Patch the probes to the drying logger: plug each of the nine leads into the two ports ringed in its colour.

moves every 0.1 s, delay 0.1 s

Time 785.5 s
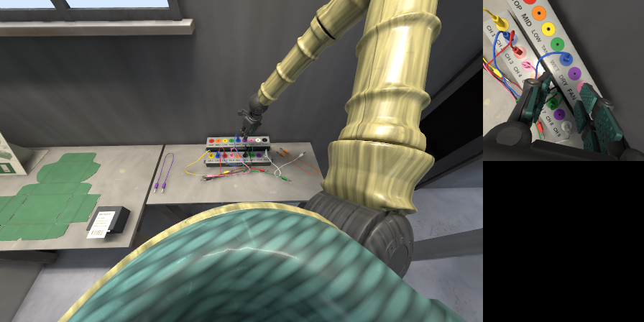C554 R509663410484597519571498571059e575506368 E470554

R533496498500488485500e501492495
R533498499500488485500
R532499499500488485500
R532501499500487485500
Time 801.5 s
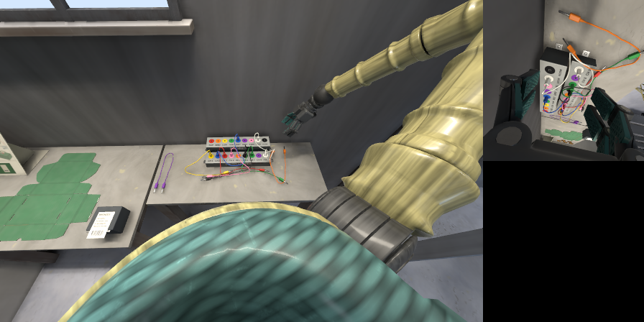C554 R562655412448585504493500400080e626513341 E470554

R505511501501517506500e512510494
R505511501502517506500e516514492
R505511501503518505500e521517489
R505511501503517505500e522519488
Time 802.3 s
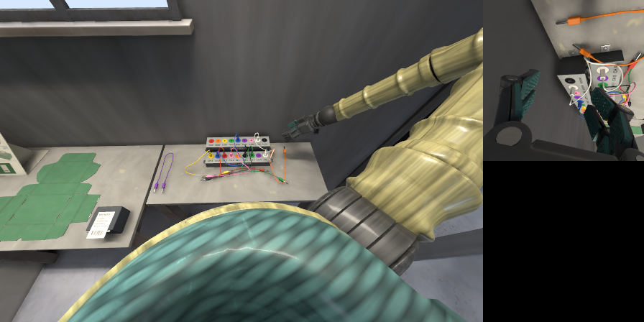C554 R567665413444576535447500415080e637523335 E470554

R500504499502509502500e503505500
R500503499502508502500e503506500
R501505500502508502500e503507501
R500505500502508502500e502507502
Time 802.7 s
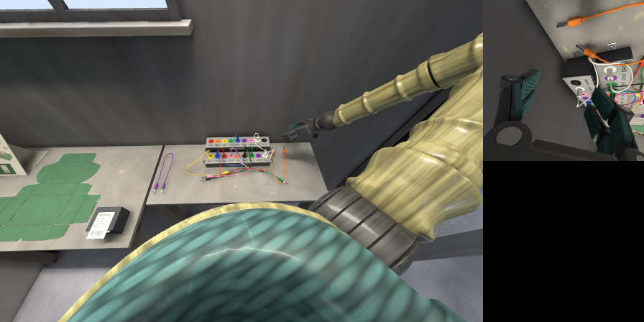C554 R567667413446573543438500422080e638525335 E470554

R500506499502509502500e497504506
R501508499503511503500e486498515
R503510499503513503500e481497520
R503511500504515503500e483501520
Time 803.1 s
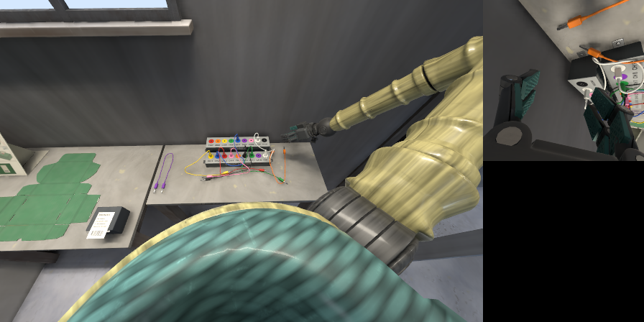C554 R568670413450569552427500431080e636525338 E470554

R502511500505517503500e487508519
R503513499505518503500
R504513499505518503500
R503514500506518503500
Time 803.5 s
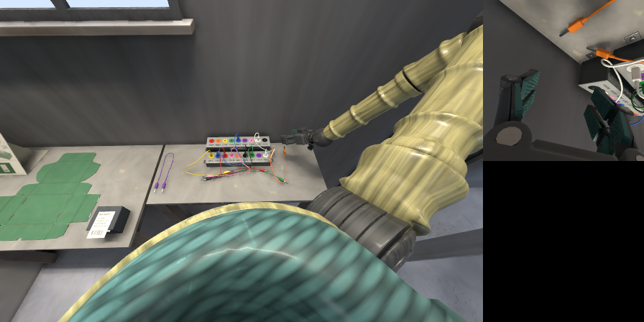C554 R570675414462564567413500451080e631528347 E470554

R501513499506518502500
R500512498506518502500e513536503
R500512498506518501500e525547493
R500513497506517501500e527554489
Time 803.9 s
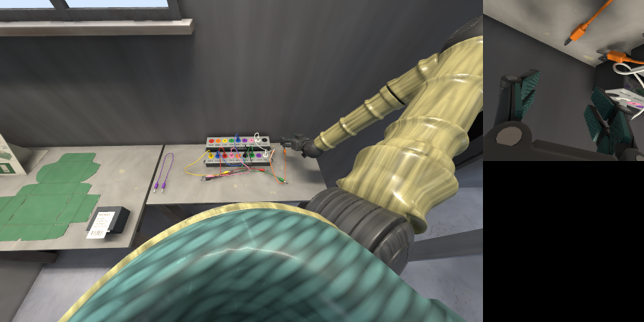C554 R571681413480556580403500476080e633540350 E470554

R500512497506516501500e529559483
R499511499505514501500e527558480
R499507499503509500500e520547481
R500504499502505500500
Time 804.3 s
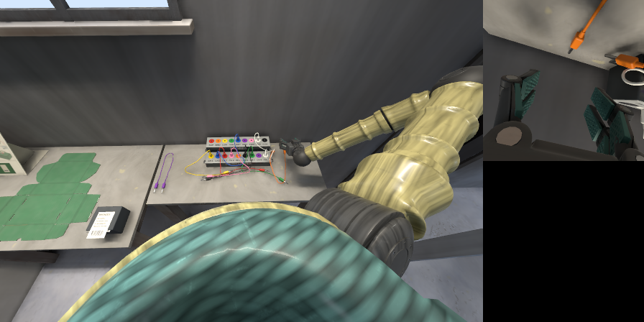C554 R571686413500550587400500500080e644564344 E470554

R498504499502503500500e520538472
R498505498502503500500e526553460
R501503499502503500500e523553458
R501501500e512532474
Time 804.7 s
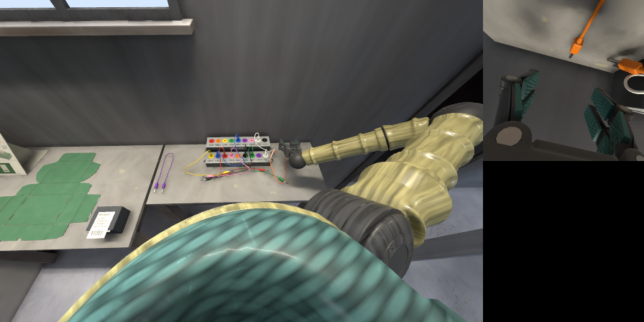C554 R571689412506548588400500507080e654583332 E470554

hold
hold
hold
hold
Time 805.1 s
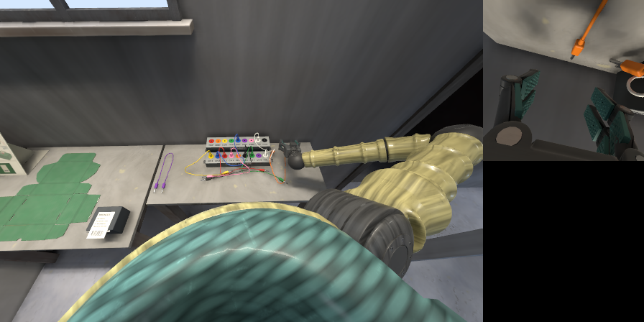C554 R571690412507547588400500508080e656591325 E470554

hold
R499499499
Re501503497
hold
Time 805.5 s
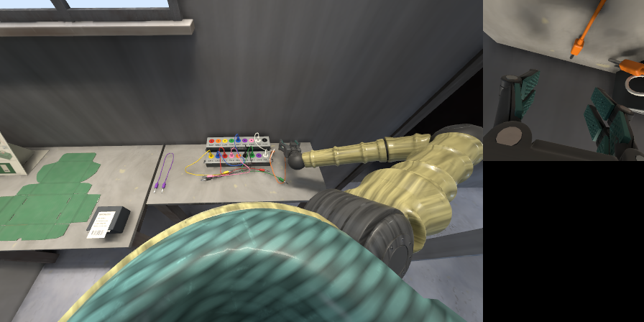C554 R571689412507546588400500508080e657591326 E470554

R499499499
hold
R499500500500500500460
R499506499500500500460
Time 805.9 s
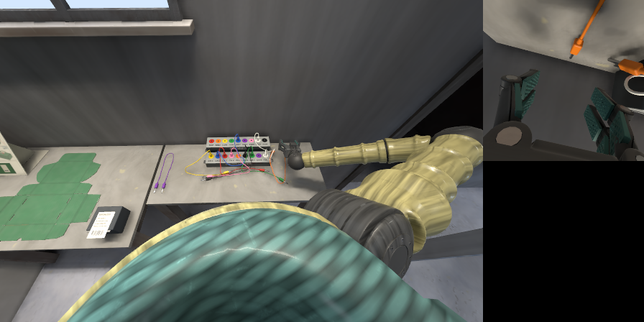C554 R571689412507547588400500508080e657592325 E470554

R498515497500500500460
R498523496500500500471
R497527497
R498525498
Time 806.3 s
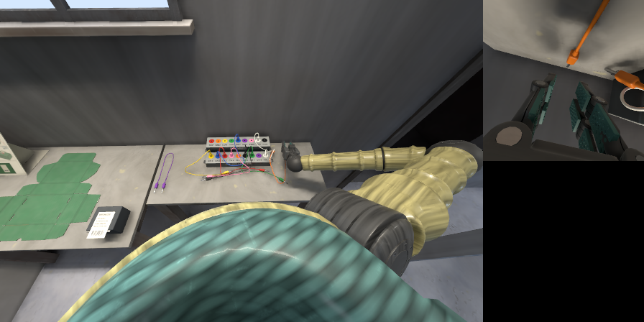C554 R571695412507547588400500508029e658603318 E470554

R498518499
R499510500
R499505499
R500502499
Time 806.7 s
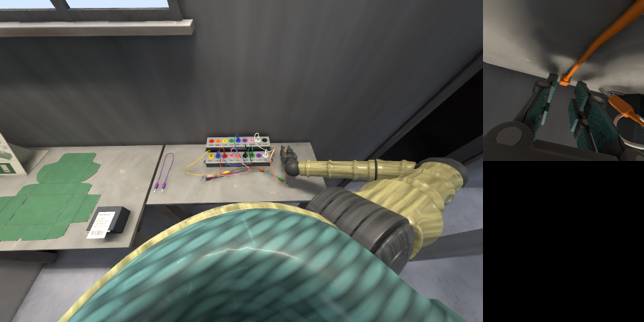C554 R570704411507547588400500508029e657615313 E470554

hold
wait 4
R500501500
hold
hold
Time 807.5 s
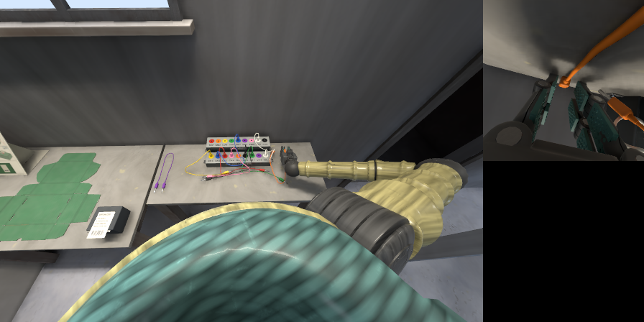C554 R570704411507547588400500508029e657615313 E470554

R500501501499500500471
hold
R500501500
hold
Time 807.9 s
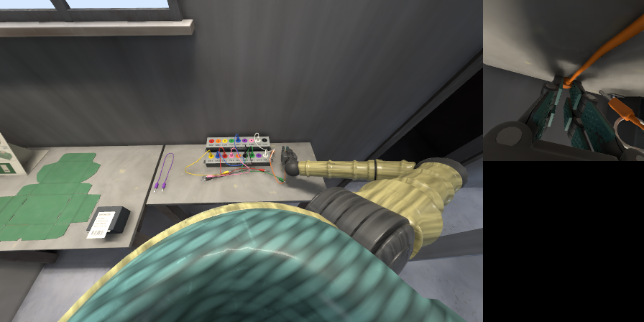C554 R570704411507547588400500508013e657615313 E470554

R501498499
R506489497
R510479495e505460514
R510477494e504454517
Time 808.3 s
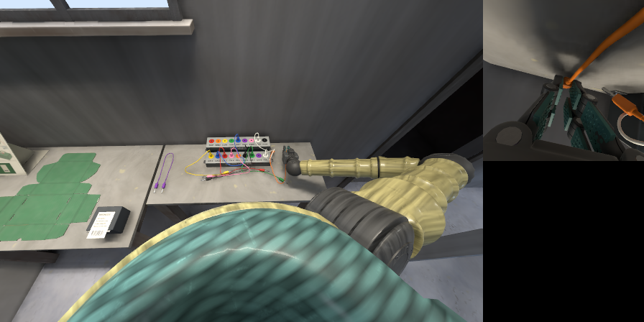C554 R572701410507547588400500508013e658610314 E470554

R508485495500499500500e502468510
R506491497500498500500e503481501
R506494497499498500500e505490493
R505494497499498500500
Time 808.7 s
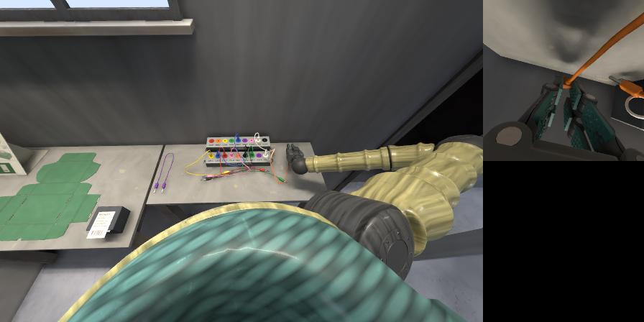C554 R576695409504548588400500505013e660595319 E470554

R505494497499498500500
R506493497e508501482
R506493496500498500500e508501481
R506493497500498500500
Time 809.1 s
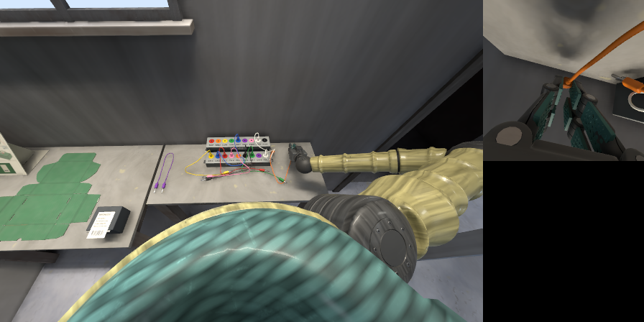C554 R578693407502549587400500502013e663594312 E470554

R507494497499498500500
R506494497499498500500
R505494497499498500500
R506493496499497499500
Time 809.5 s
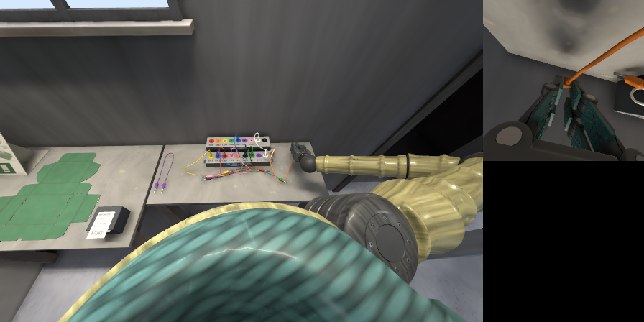C554 R581691406499551586400500499013e666595304 E470554

R508492496499497499500e507493483
R511492495499496500500e506486486
R511492495499496500500e506478491
R511492495498496500500e504476494
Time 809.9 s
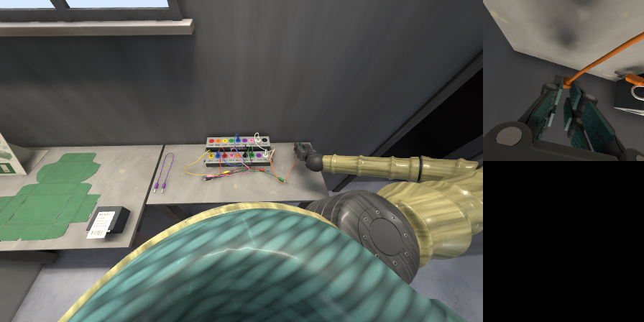C554 R585687404495553585400500494013e668592297 E470554

R510492495498496500500e503475496
R511492495498496499500e503476495
R511492495498496499500e503480492
R514490493498496500500e504477489
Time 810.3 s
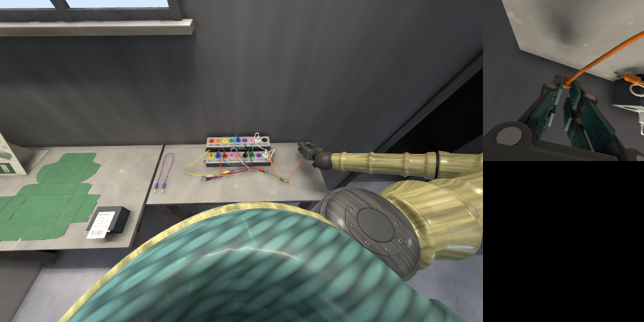C554 R590684402490555583401500488013e670581294 E470554

R517489491498494500500e503471485
R519488491497493499500e503469484
R519487491497493499500e502472483
R523485489496491499500e502467478
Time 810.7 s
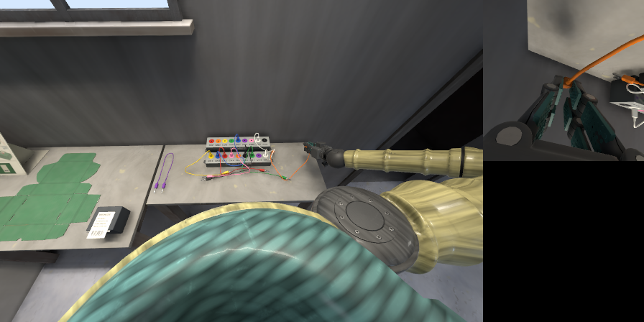C554 R597679399483559579402500479013e671569288 E470554

R532481485495489498500e500461473
R538478482494487498500e498456470
R541475480494485497500e495454471
R543476479494484497500
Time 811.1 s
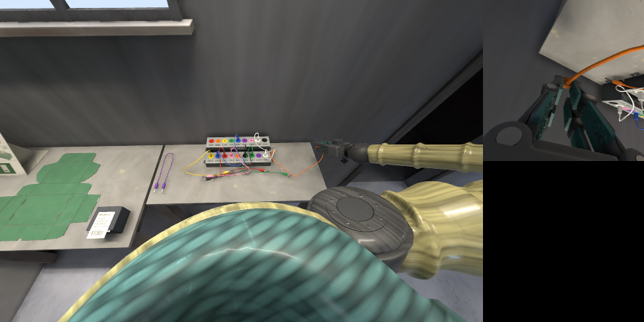C554 R611671392471565570407500462013e671553277 E470554

R543478479493484496500e499483459
R544477478493485496500e501499454
R544478478494485495500
R545479478494485495500
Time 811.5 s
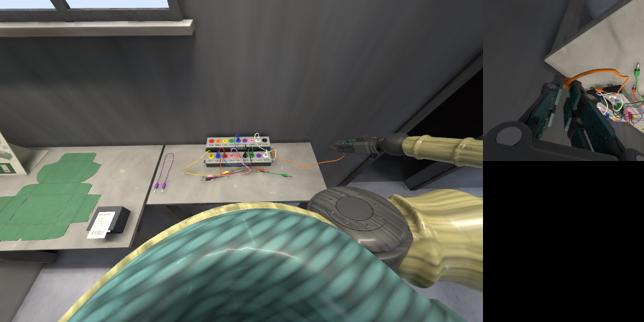C554 R631661383461574555419500442013e670544260 E470554

R544480479494484495500e498500476
R544479478494484495500
R542478477495484494500
R542478475495484494500e497493489
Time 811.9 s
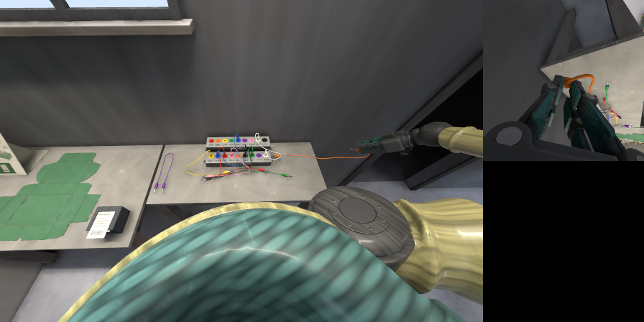C554 R650651373456581539435500424013e670544247 E470554

R539477473495484494500e497491493
R535476470496484493500e496489491
R526475465497484493500e494486487
R516477466497486494500
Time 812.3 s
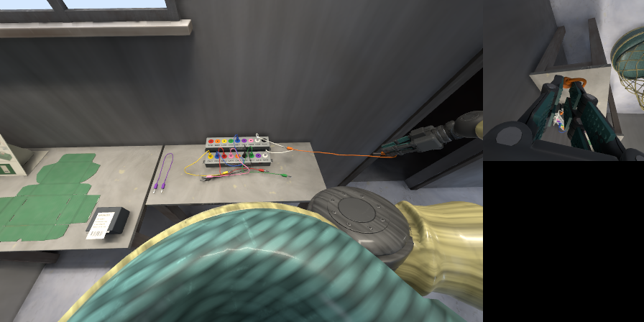C555 R666642360456587523455500411013e666540240 E470554

R504486480
R497495493
R495499499500499499500
hold
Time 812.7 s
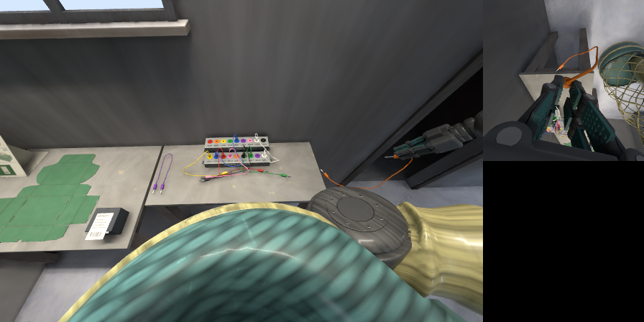C555 R667637352458589517463500407013e661535233 E470554

R498500499500500500500
R498500498
R498500499
hold
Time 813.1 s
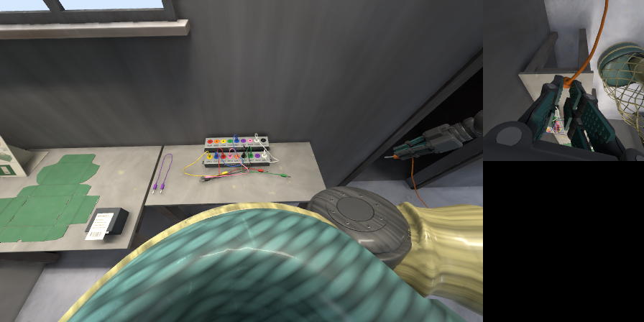C555 R666637352458589516464500407013e661535233 E470554

hold
hold
hold
hold
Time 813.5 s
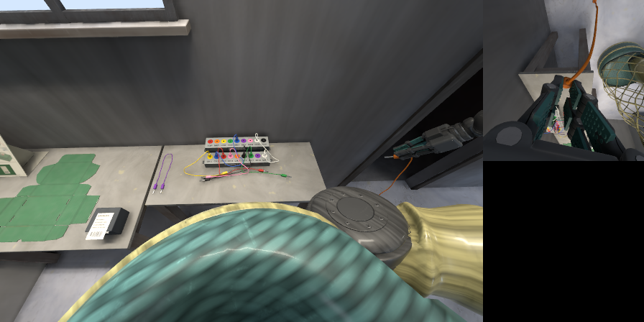C555 R667637352458589516464500407013e662535234 E470554

hold
hold
hold
hold
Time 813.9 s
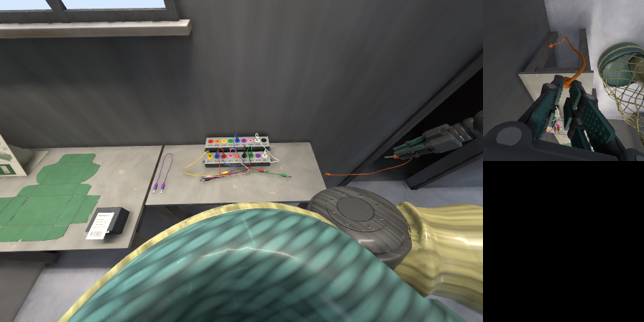C555 R668637353458589516464500407013e663535235 E470554

hold
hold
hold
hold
